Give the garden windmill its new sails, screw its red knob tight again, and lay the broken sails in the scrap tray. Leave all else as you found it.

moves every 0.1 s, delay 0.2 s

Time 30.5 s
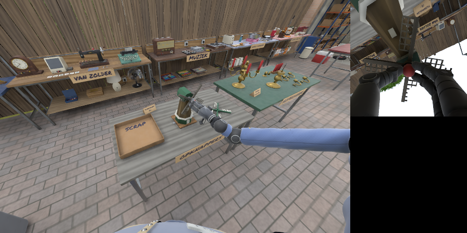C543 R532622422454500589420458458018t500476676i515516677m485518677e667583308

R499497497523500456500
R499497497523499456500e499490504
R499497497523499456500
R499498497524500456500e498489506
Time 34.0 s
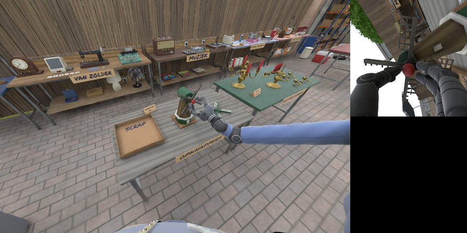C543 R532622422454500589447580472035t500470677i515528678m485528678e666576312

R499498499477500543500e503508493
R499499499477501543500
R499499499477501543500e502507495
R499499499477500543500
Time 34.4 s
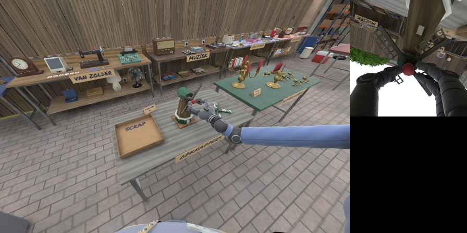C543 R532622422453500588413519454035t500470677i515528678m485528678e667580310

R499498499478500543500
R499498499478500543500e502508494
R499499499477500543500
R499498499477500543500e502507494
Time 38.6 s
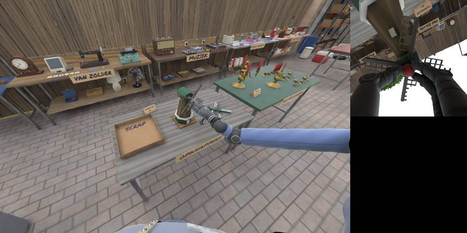C543 R532622422454500589419459457019t500475676i515516678m485518678e667584307

R499497498522500458500
R499497498522500457500e499491504
R499497498523500457500
R499497498523500458500e498489506
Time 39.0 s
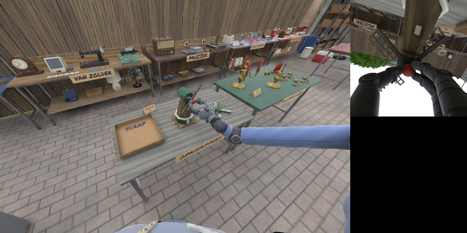C543 R532622422453500588416530456019t500475676i515517678m485518678e667580309

R499497498522500458500
R499497497522500458500
R499497497523500458500e498491505
R499498498523500458500
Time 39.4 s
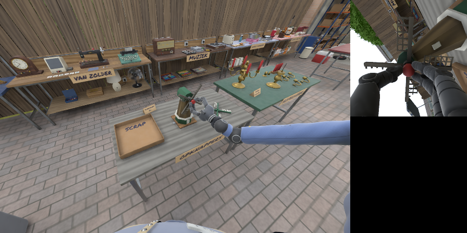C543 R532622422453500588455586476019t500476676i515517678m485518678e666576312

R499498497523500458500e498490505
R499498497523500457500
R498498499522500457500e497489506
R499498499520500461500
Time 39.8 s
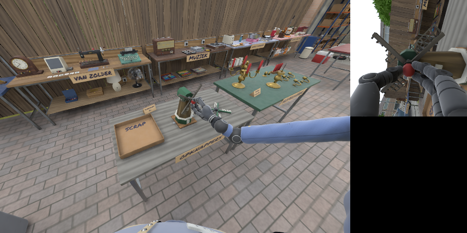C543 R532622421454500589517598509019t500476676i515517678m485518678e665572314

R500498496516499471500
R501498494510499482500
R501498495505500492500e501497499
hold
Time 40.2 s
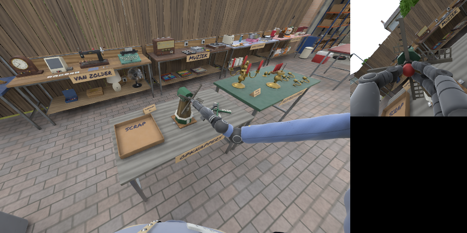C543 R533622420453500588562572532019t500476676i515517678m485518678e664569316

R498499499500500500500t500522491i500483493m500481493
Rt500517493i500487494m500484494
R499498498t500515495i500489496m500487496
R501498495t500512496i500491496m500489496
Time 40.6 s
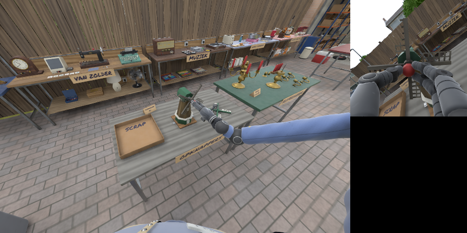C543 R533622420454500589565569534019t500476676i515517678m485519678e664568316

R503498491t500509497i500492497m500491497
R506499486t500508497i500494497m500492497
R508501485498500499500t500507498i500494498
R512506487494499496500t500507498i500495498m500493498e518494476
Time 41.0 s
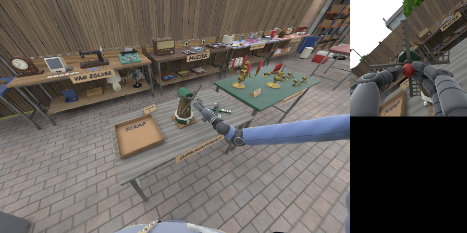C543 R534622417454500589564569534020t500475676i515517678m485519678e665569315

R515511491491499494500t500506498i500496499e521490471
R521517497487499492500t500507498i500495499e519480474
R524520503485499491500i500496499m500494498e516475478
R525523507484499490500i500495498m500493498e514480478
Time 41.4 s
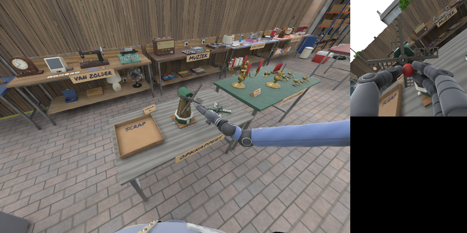C543 R540626413453512588568568527021t500474676i515517678m485519679e671566306

R524523509484499490500e509483486
R524522510484500490500t500506498i500496498m500494498e503478497
R523522510483500490500
R521519510483501491500
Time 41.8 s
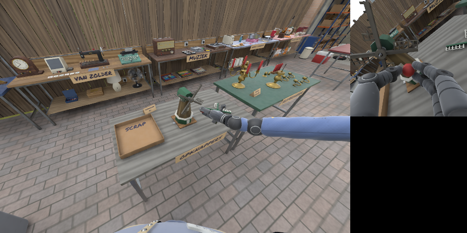C543 R551638416456537582577562513021t500474676i515517678m485519679e677558298

R520520510483501490500i500497499
R519519509483501490500i500496499
R519518508483502491500t500507498i500495499m500493498
R517518508483502491500t500508498e481479526
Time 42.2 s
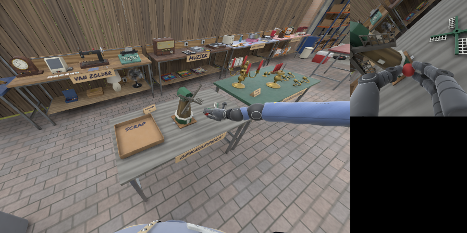C543 R561648421463561570585553499021t500474676i515518678m485519679e675549302

R516518507483502491500e477479530
R515516507483502491500e476484530
R514516506483502491500e477496529
R513518505483502491500i500494498e476504530
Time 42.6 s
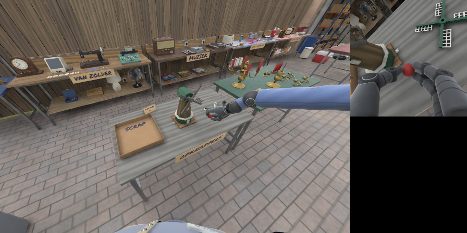C543 R570657424473580554590541484021t500475676i515518678m485519679e667540312

R512518505483502492500
R511517505483502492500
R509517505484502491500
R508518504484502492500
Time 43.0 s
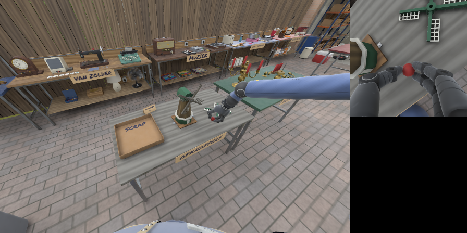C543 R577666426484593532593525473021t500475676i515518678m485519679e658539323

R507518503484501493500
R505516502486501493500t500507498i500495498
R501514502489501494500
R499514501493500496500
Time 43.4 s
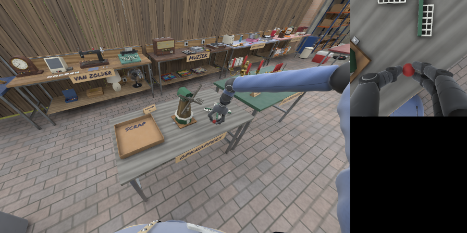C543 R582674427495599509594508466021t500475676i515518678m485519679e643539337

R499514500496500498500t500506498i500496499m500494498
R499513499t500505498i500497499
R498511499
R499508499
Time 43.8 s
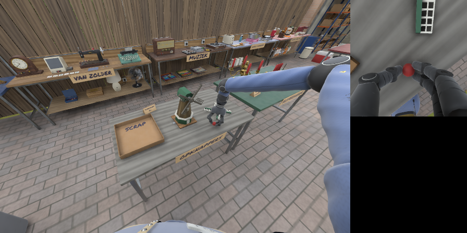C543 R583681427500600499594500465021t500474676i515518678m485519679e633542345

R499506499
R499504499
R499502499
R499500499
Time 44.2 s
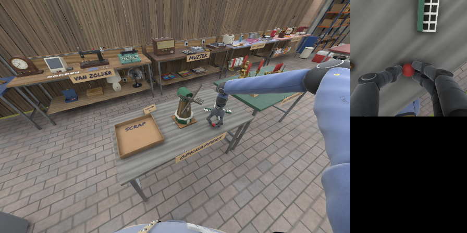C543 R583685427500600499594500465022t500474676i515518678m485519679e632544346

Rt500507498i500496498
Rm500494498
Rt500508498i500495499m500493498
Rt500505499i500497499m500496499
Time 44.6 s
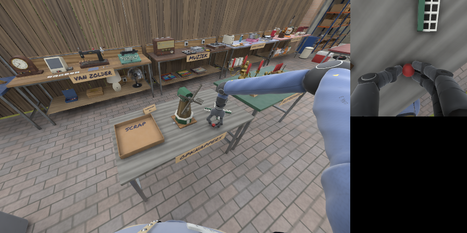C543 R583685427500600499594500465021t500474676i515517678m485519678e632545347

R499498499t500501500i500499500m500499500
Rt500499500i500501500m500501500
R499498499t500498500i500503500m500503500
Rt500497500i500504500m500504500
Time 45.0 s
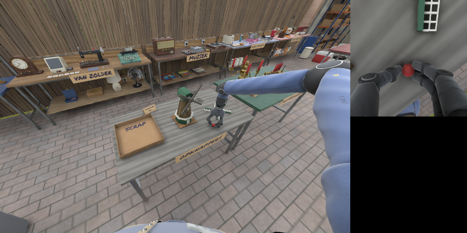C543 R583685427500600499594500465023t500473677i515518678m485519679e632545347

Rt500496500i500504500m500504500
Rt500498500i500507500m500506500
Rt500501500
hold
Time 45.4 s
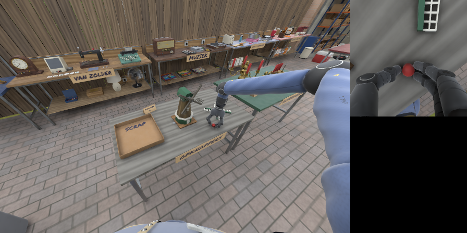C543 R583685427500600499594500465031t500469677i515522678m485524679e632545346

R499496499t500499500i500504500m500503500
R499491499
R499485500
R499480499502501501500e506491495
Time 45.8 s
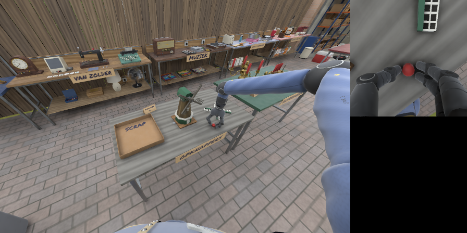C543 R583684427500600500594500465036t500470677i515528678m485528679e632545346

R498478498504503504500e516492488
R496479497506505508500e527498480
R493481496508507512500e535503473
R491482496509508514500e538508469
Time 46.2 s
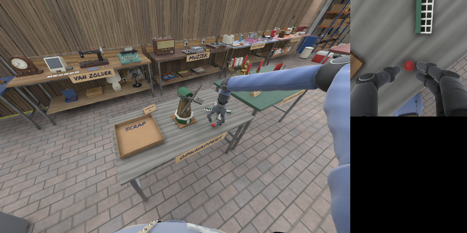C543 R582676427496600504593506462038t500469677i515529678m485529679e636540343

R488483496509509514500e536513469
R486485496508509515500
R486486496507509516500
R487487495506509516500
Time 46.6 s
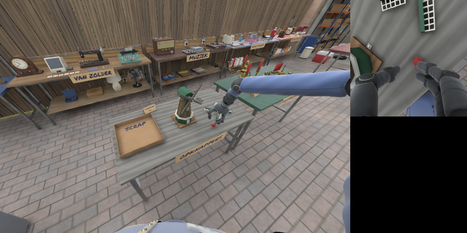C543 R577668426478596518584528454038t500469677i515529678m485529679e651541330

R486487495506510515500
R485487494506510515500
R485486494506510516500
R485486494506510516500
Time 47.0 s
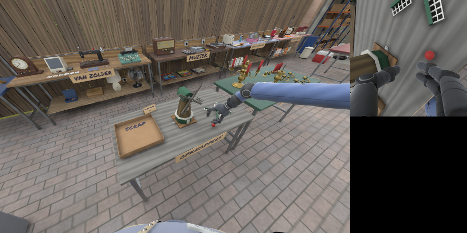C543 R571663425461587531568550446038t500469677i515529678m485529679e663548318

R485485494506510515500
R485484493505511515500e516515475
R485484492505511515500e513515478
R484483492505510515500
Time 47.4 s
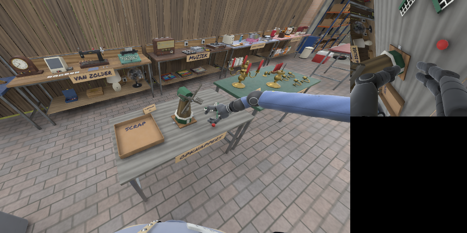C543 R564656423449574545546567442038t500469677i515529678m485529679e672555306

R484482492506510515500
R484482492506511515500
R485481491506511515500
R484480492507510515500
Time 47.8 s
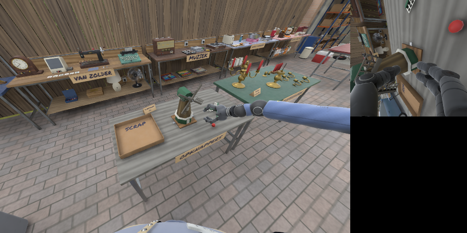C543 R558649421444558559521579442038t500469677i515529678m485529679e677561297

R484479492507510514500
R483479492508510514500
R483479493508510515500e499518496
R483479494509509515500
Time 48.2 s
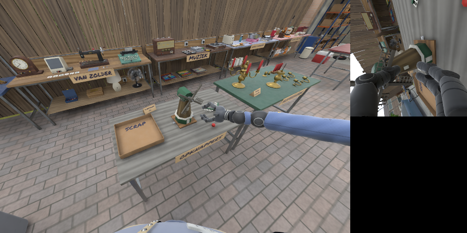C543 R551639418444540572494586449038t500469677i515529678m485529679e680568291

R483480495509508514500
R483483497509508513500
R485485500509507512500
R488490502508506510500
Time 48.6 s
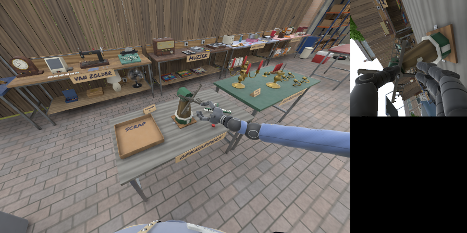C543 R545631416447519583470587461038t500469677i515529678m485529679e679577290

R490493504506504508500
R491496505505503506500
R494498504504502504500
R496499502
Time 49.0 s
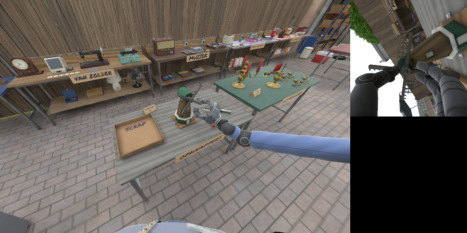C543 R541626418452504588455585472038t500469677i515529678m485529679e674586295

hold
hold
hold
R498499502502500498500t500501500m500498499
R497499507504500495500t500504499i500498499m500496499e497498507
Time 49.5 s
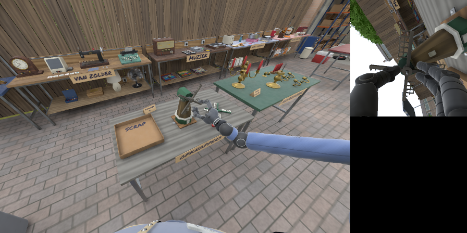C543 R540626419453501588453585475038t500469677i515529678m485529679e672590297

R495499512504500493500t500503500i500497500
R493499515504500493500t500502500i500498500m500498500
R491498514t500504499i500496499m500497499
R492498513501500498500t500501500i500499500m500499500
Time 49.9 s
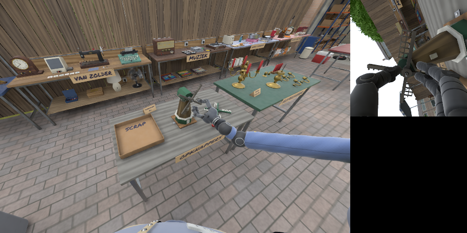C543 R539626422453500588458588478033t500471676i515528678m485526678e671589300

R493498511t500503500i500498500m500498500
R494499508t500500501i500501500m500501500
R495499506t500499501i500500501
R496499504m500501500
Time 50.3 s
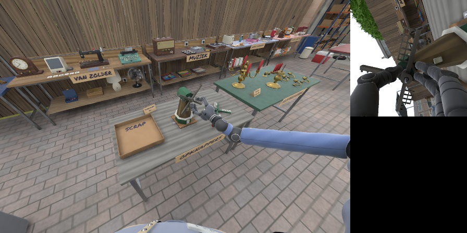C543 R536626428453499588462590480029t500474676i515526678m485525678e667590304

Rt500499500
R498498500
R499498499
hold
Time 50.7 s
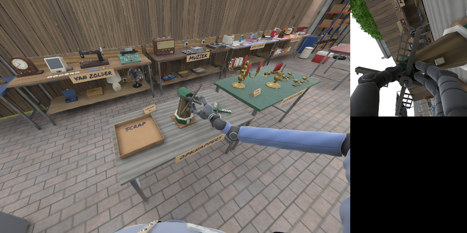C543 R535626430453500588462590480030t500473677i515526678m485525678e666591306

R499499499t500505500i500495500m500497501
Ri500494500m500496501
Rt500505500i500494500m500496500
Rt500505500i500494500m500494500
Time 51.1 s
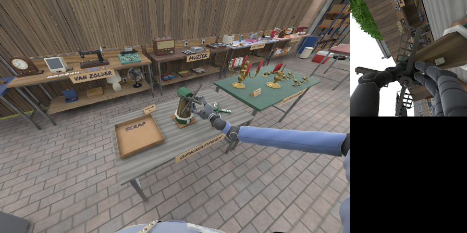C543 R535626431453500588462590480026t500475677i515524679m485524678e666591306

Rt500505500i500494500m500494500
Rt500505500i500494500m500495500
Rt500505500i500494500m500494500
Rt500501499i500498499m500499499
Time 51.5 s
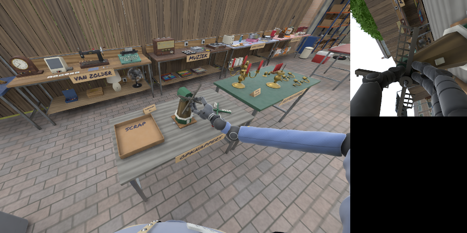C543 R535626431453500588462590480013t500481677i515516679m485518678e666591306

Rt500511495i500491496m500492496
Rt500520490i500484492m500485493
Rt500527486i500479490m500480491
Rt500526487i500480491
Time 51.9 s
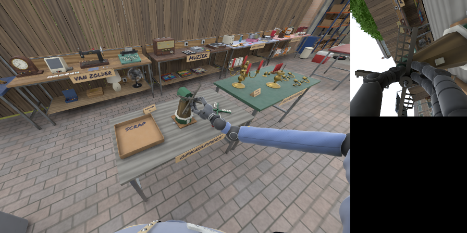C543 R535626431453500588462590480010t500483676i515514678m485516678e666591306

Rm500481492
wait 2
R501499494
R504499489
R507498484e508497489
